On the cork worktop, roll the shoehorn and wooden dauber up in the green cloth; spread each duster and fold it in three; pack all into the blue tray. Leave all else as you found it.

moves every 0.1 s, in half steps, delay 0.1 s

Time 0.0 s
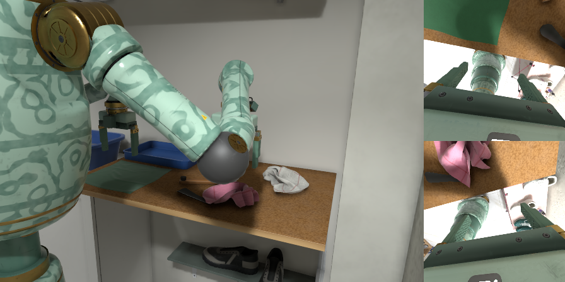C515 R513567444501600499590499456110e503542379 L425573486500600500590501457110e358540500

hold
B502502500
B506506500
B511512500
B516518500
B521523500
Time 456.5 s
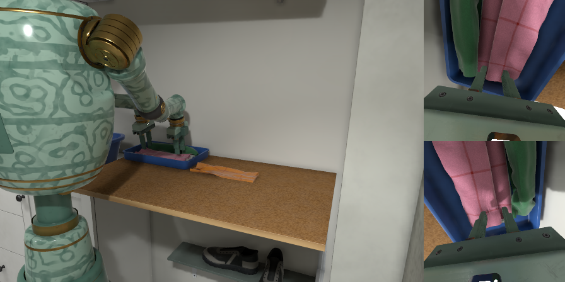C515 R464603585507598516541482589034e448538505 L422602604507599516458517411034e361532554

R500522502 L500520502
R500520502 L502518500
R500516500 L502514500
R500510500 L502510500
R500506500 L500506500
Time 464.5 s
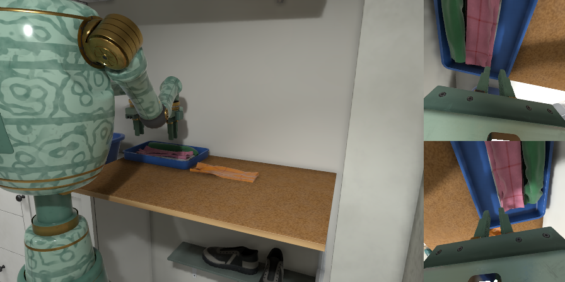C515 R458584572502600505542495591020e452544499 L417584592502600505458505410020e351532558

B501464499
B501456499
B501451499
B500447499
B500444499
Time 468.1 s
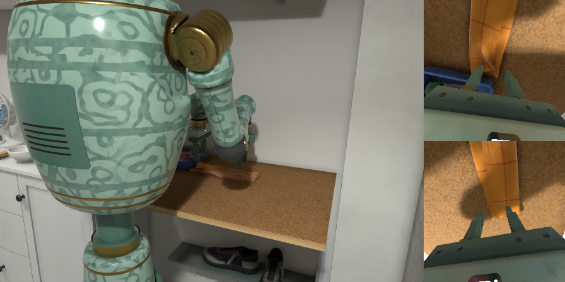C515 R528598528502600505542495591048e511558457 L487597547502600505458505410048e417538524

R496536502 L504536500
R494534503 L504534500
R496528500 L502528498
R498522500 L500522498
R500518500 L500518498
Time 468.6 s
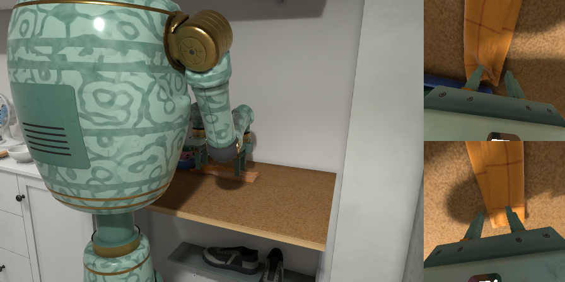C515 R527607529502600504542495591048e506558457 L488606547502600505458505410048e420539521

R500514500 L500514500
R500512500e502502496 L500512500
R500508500e504500496 L500510500
R500506498 L500506498
R500504498 L500502500
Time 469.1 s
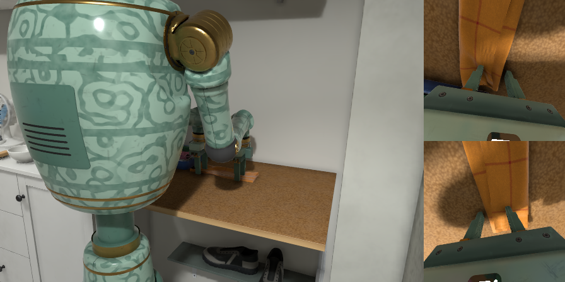C515 R527611529502600505542495591048e505559457 L488610547502600505458505410048e421540520

hold
hold
hold
R500500500 L500502498
R500502500
L500502500
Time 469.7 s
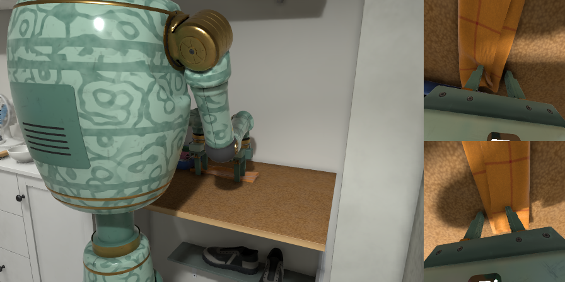C515 R527612529502600504542495591048e505559457 L488611547502600505458505410048e421540520

hold
hold
R500502500
R500504500
hold
L500502500
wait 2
R502504502502500500495 L500502502500498500495
R503504506 L502502504
R503504508502500500495 L503502506500500500495
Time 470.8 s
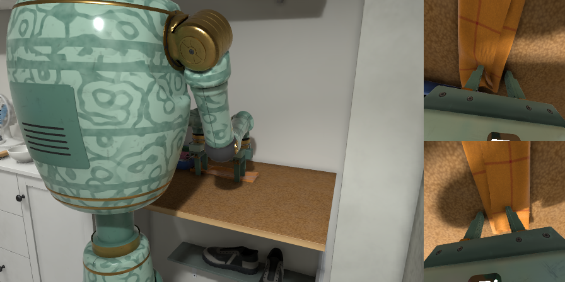C515 R527612529502600504542495591043e505558457 L488611547502600505458506409043e421539520

R503504510 L503502508
R503502510500500500495 L503502508498500500495
R505502510 L505502508
R505502508500500500495 L503502506500500502495
R503502508 L503502506
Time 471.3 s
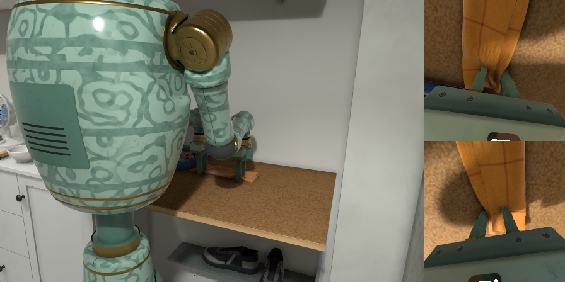C515 R528612531502600504542495591033e505557459 L489611549503600505458505409032e423538519

R503502506500500500495 L503502506500500500495
R505502506 L503502508
R502502504500500500495 L501502506500500500495
L500502502
R500502500500500500495 L500502500500500500495
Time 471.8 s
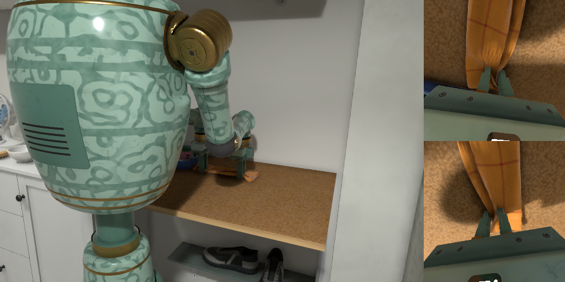C515 R528612532502600505542495591018e506556461 L490611550502600505458505409018e425537519

hold
R500502498500500500496 L500504500500500500496
hold
R500502500500500500497 L498504498500500502497
hold
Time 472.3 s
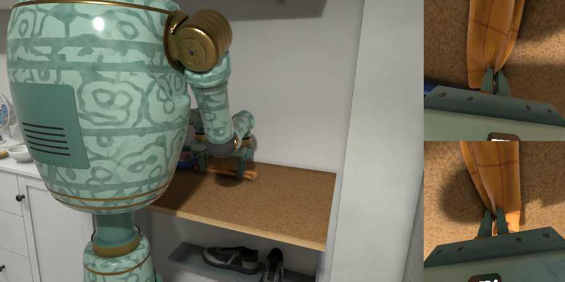C515 R528612532503600505542494591011e506556461 L490611550503600505458506409009e425537519

R500502500500500500497 L500504500500500500497
hold
hold
L500504500500500500504
R502504498500500502497
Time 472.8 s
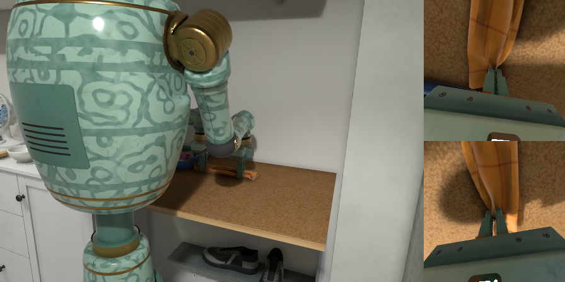C515 R528612533503600505542494591009e505556461 L490611550503600505458506409003e425537519

R502504498500500502504
R502504500498502500504
hold
R502504498500500500500
R502502500 L500502500
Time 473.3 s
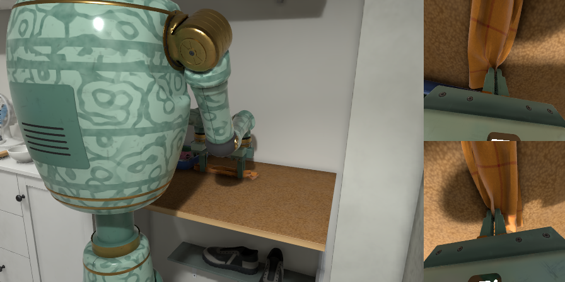C515 R528612533502600505542495591004e506556461 L490611550503600505458506409004e425537519

R502498500 L500498500
R502492500 L500494502
R502488502 L500488502
R502484502 L500484502
R502480504 L500482504
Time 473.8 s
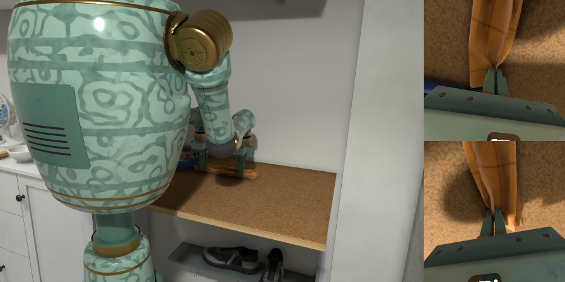C515 R528610533502600505542495591004e506556461 L490610551503600505458506409004e424537520

R502480504 L503480506
R503478506 L503478506
R503474506 L503476506
R503472508 L503472508
R505472508 L503472508
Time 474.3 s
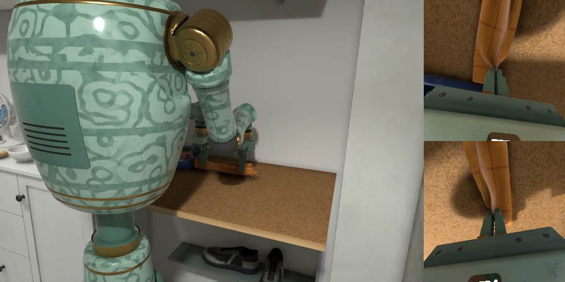C515 R529604534502600505542495591004e507555463 L491604552503600505458506409004e424535521

R505476508 L503476508
R503482506e514492505 L503482506
R502490502e510496501 L502490502
L500496500500500502500
hold
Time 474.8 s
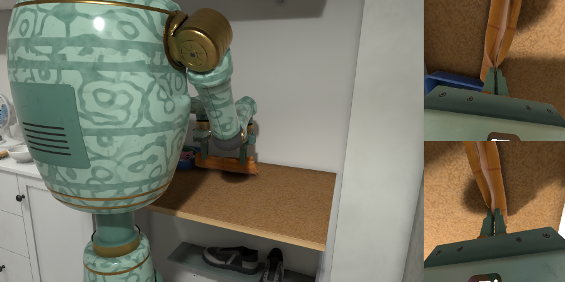C515 R530599536502600505542495591004e510553464 L492599554503600505458506409004e425533523

hold
hold
hold
R498500500
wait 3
R500488502 L500488500
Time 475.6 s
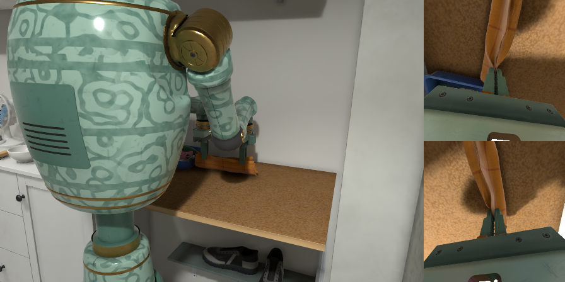C515 R530599536502600505542495591004e510553464 L491599554502600505458505409004e425533523

R500478502 L500478502
R502470504502500498500 L500472504502500498500
R502468504 L502468504
R502466504502500498500 L503464506502500500500
R503464506 L503464506504500500500
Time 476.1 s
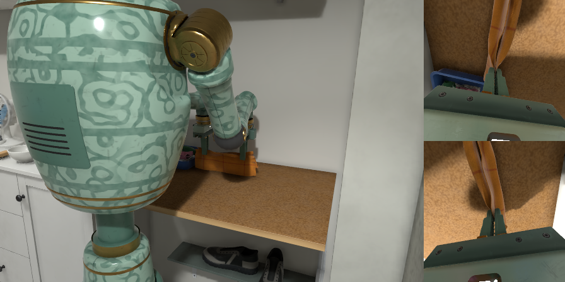C515 R530594537503600506542493590004e512552465 L492593555503600506458507409004e424532524

R503464508504500500500 L501464506
R501464508506500497500 L499464508504500498500
R491464511506500497500e510494503 L491462513506500497500
R481464516506500497500 L481464518508500497500
R476472520506500497500 L474474520506500497500
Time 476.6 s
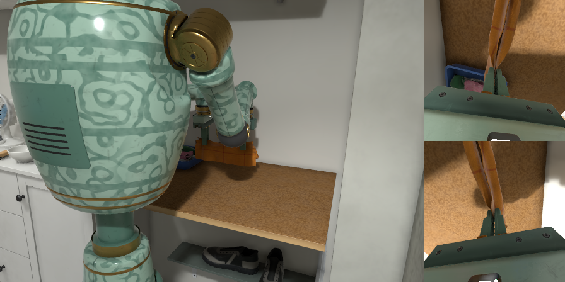C515 R530584540504599510542489590004e514550466 L492584557504599510459511410004e421530527

R472484523506500497500 L470486521506500497500
R466492523506500497500 L466492523506500497500
R462494523506500497500 L462494525504500498500
R460496524506500497500 L460496526504500498500e457502518
R458496524506500497500 L458498526504500498500
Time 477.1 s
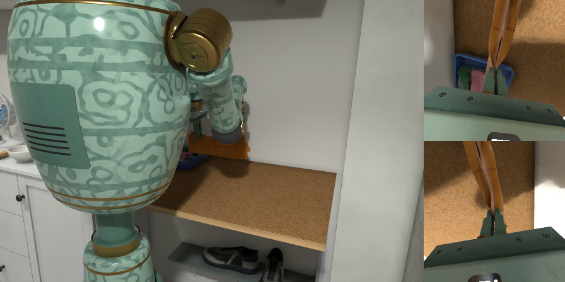C515 R522580546506599515542484589004e509549470 L483579563507599515459517410004e411532531

R458496524504500498500 L460498524504500500500
R462496521504500498500 L462498521504500500500
R469496517e485494509 L467498519
R477498512502500498500 L475498514502500500500
R489500507 L489498507502500500500
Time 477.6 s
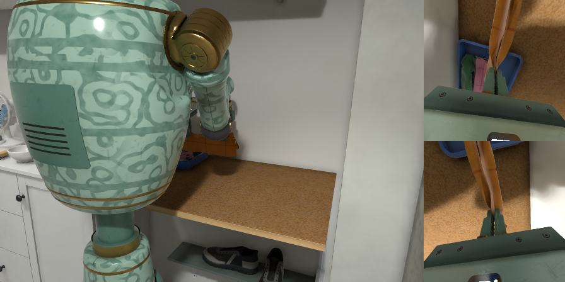C515 R511579552508598518542480589004e501547473 L473579570508598518459520411004e401533535

hold
hold
R500498498
hold
hold
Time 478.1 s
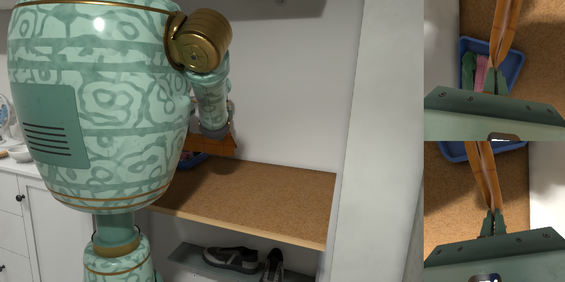C515 R510579553509598519541479589004e501547474 L472579571508598519459521411004e400533535

hold
B500503500
B500510500
B500520500
B500530501
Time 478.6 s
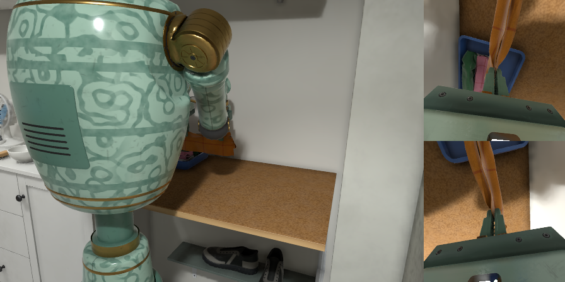C515 R509579553509598519541479589004e499547475 L471579571508598519459521411004e398533536

B499538501
B499544501
L498498498 B499549501
B500553501
B500552501
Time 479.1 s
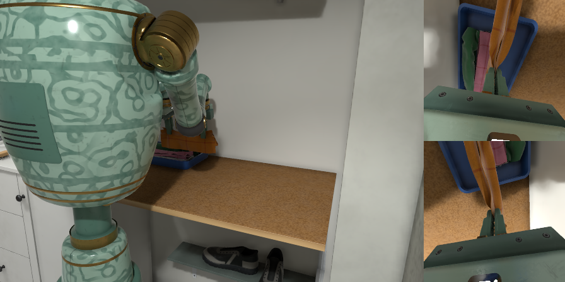C515 R489579562509598519541479589004e480547483 L451579580508598519459521411004e379533544

B499551501
B499547501
B499541501
B500534501
B500527501
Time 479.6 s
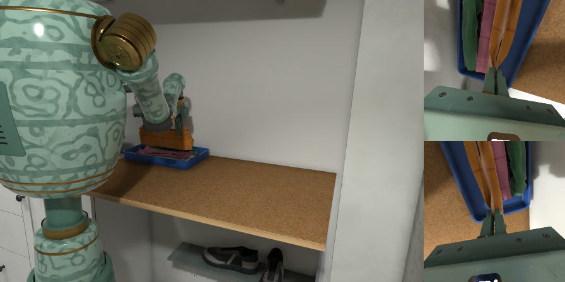C515 R464579574509598519541479589004e456547495 L425579591508598519460521411004e354533555

B500517500
hold
hold
hold
hold
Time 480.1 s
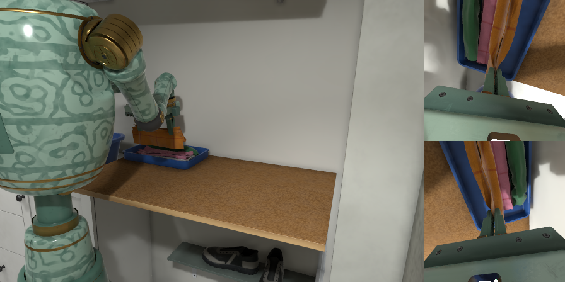C515 R457579577509598519541479589004e448547498 L418579594508598519460521411004e347533558

hold
hold
hold
hold
hold
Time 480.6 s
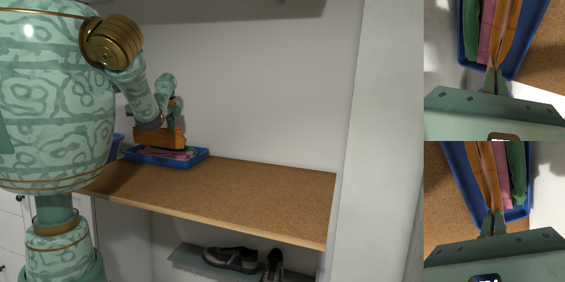C515 R457579577509598519541479589004e448547498 L419579594508598519460521411004e347533558

hold
hold
R505500510504500498500 L505500510506500497500
R510502519510500495500 L510502521510500495500
R514504527514500495500 L515504529514500495500
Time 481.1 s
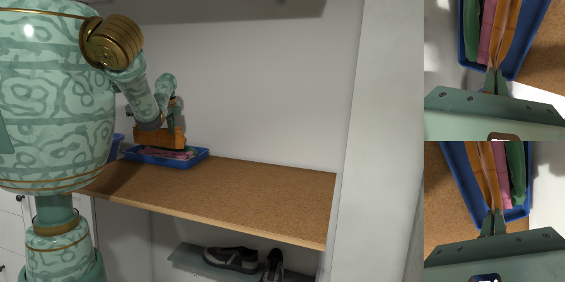C515 R458579578509598520541478589004e448546498 L419579595509598520460522411004e347533558

R517506531515502493500 L515504531515502493500
R517506531517502492500 L515506531515502493500
R513506529517500492500 L513508531517500492500
R512508525517500492500 L512510527517498490500
R512512521517500490500 L510512521517500490500
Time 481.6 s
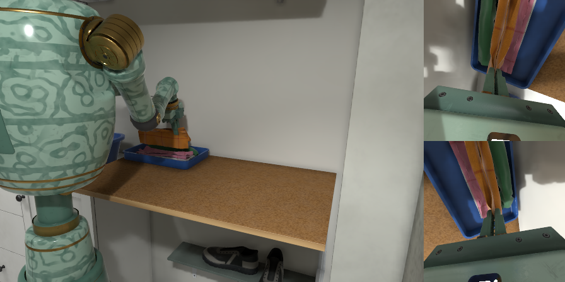C515 R461581586515593533539464585004e444547498 L423581604515593533461536415004e348533558

R510516519517500490500 L510514521517500492500
R508516519517500492500 L508516519517500492500
R507516515514500495500 L507516513513500493500
R505512512512500495500 L505512510512500495500
R503504506 L503504506
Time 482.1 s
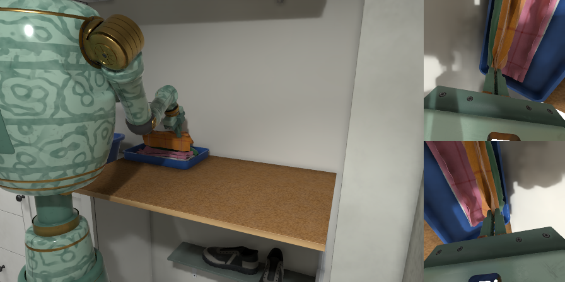C515 R464585591521587546536450579004e441549496 L426585609521586546464550422004e347536556

hold
hold
hold
hold
hold
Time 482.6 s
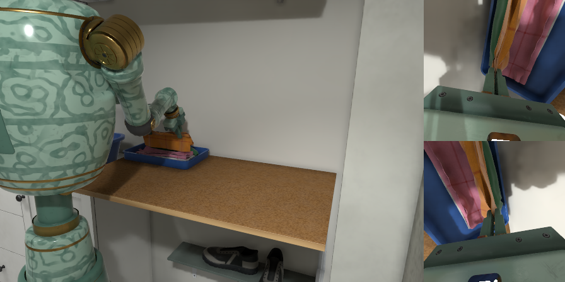C515 R464586592522585548535447577004e441550495 L426586610522585548464553423004e347536556

hold
hold
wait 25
R505500506502502498500 L503500506502500498500
R507500511504502498500 L505500512504500498500
R509500515506500497500e510496505 L507500515506500497500
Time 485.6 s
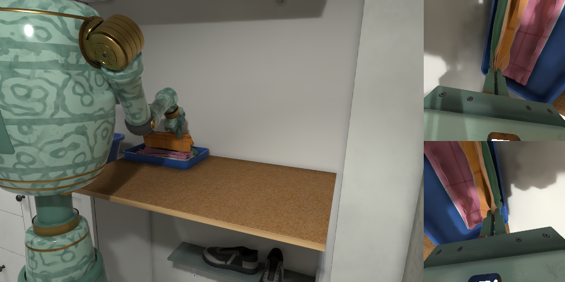C515 R465586593523584549535446577004e441549495 L426586611522584549465554423004e347536556

R509498515508500497500 L510500517508500497500
R509500511 L509500513
R507504507 L505502508
R502510502502500498500 L500510500502500500500
R497516494 L495516494
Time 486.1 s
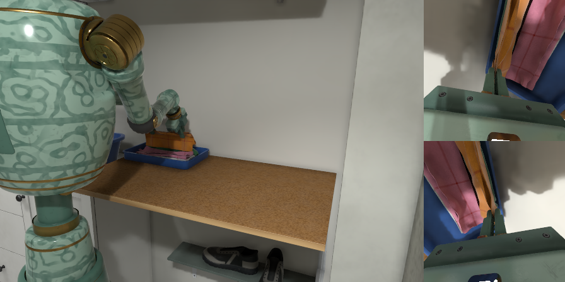C515 R467587596524582552535443575004e443548497 L428587614524582552465557425004e350535556

R495518488 L495518490
R495518486 L495518488
R495518486 L493520485
R492518483e506516481 L490518483
R492516481e510518479 L490516483
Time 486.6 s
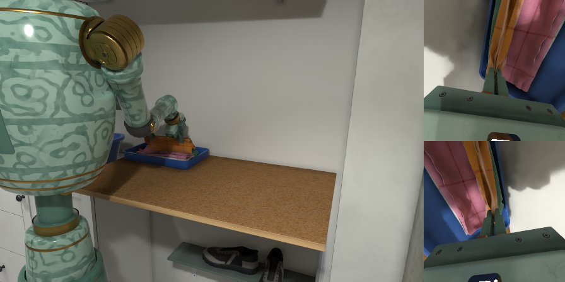C515 R466592593524582552534443574004e441551494 L427592611524582552465557426004e348538554

R492518479e508516479 L490518481
R492518483 L490518481
R492518483 L490516483
R492516483 L492518483
R492516483e507514483 L493514485
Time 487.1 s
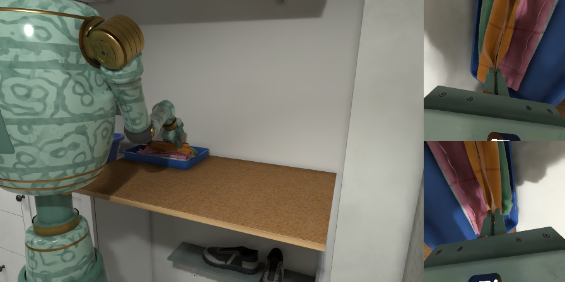C515 R463597588524582552534443574004e442555489 L424597606524582552465557426004e345541552

R495514484e513512485 L493514485
R495516486e511510485 L493514487
R493514489 L495512488
R495512488 L495512490
R497508490 L495510490
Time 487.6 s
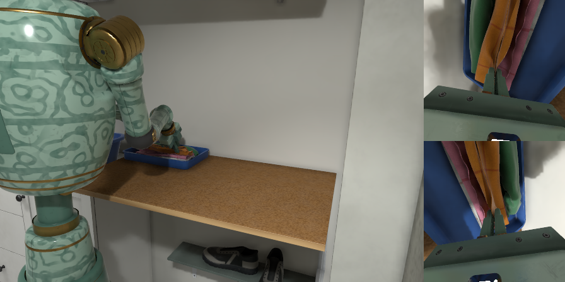C515 R462601585524582552534443574004e443558485 L423601603524582552465557426004e343544551

R497506492 L495508492
hold
R500500498
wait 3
R498500496502500500500 L498500496502500498500
R497500494504500498500 L497500494504500498500
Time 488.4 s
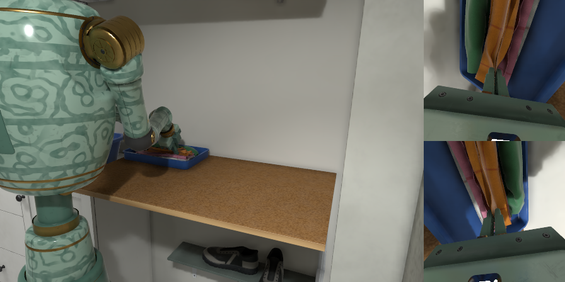C515 R461603584524582552534443574004e443559483 L422602602524582552465557426004e342545550

R497500492504500498500 L495500490506500497500
R497502490504500498500 L495500490506500497500
R497502490506500497500e503508484 L495502492
R497500492e509508485 L497500494504500500500
Re507504493
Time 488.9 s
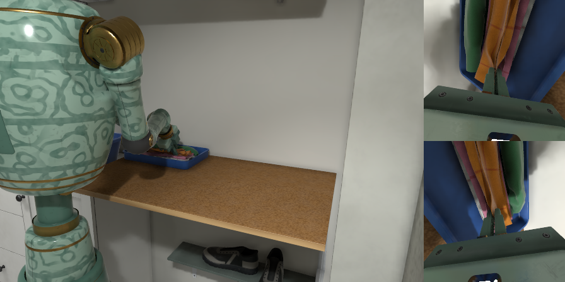C515 R460603582526579555533439572004e442561479 L421603600526580555466561428004e339546549

L498500498
hold
hold
hold
R500498498500500500526 L500498500500500500526
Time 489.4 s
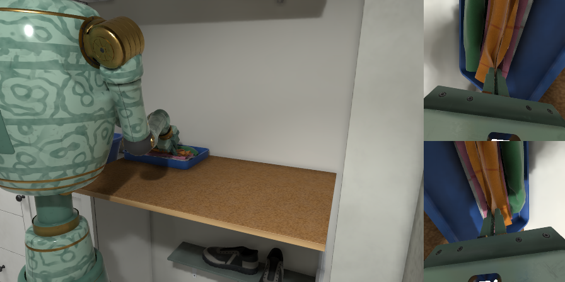C515 R460603581525579556533439572004e443561479 L421603599526579556466561429004e339547548

R500496498 L500496498
R500496498 L500494498
R498494498 L500494498
L500496498
R500496498 L498496498
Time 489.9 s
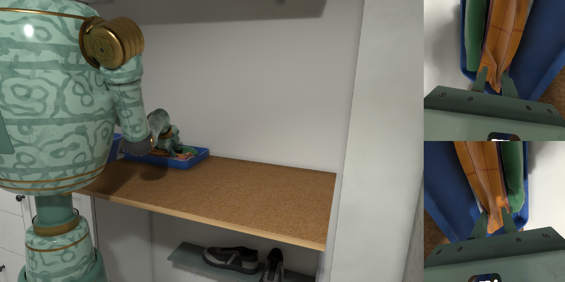C515 R460602581525579556533439572030e443561478 L421602599526579556466561429030e339547549

R500496498
L500498498
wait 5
L502498498
hold
hold
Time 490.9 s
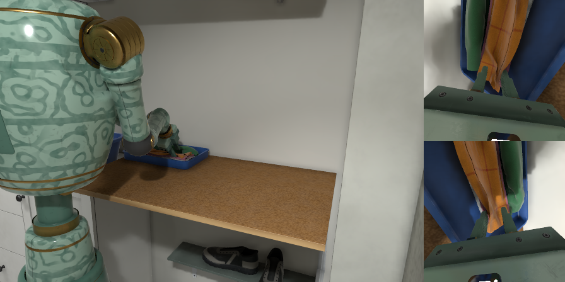C515 R460602581525579556533439572030e443561478 L421601599526579556466561429030e338547549

hold
R498498496 L498498496
R497498492 L495498492
R495498488 L495498490
R495496486 L495496488
R495496486 L493496487
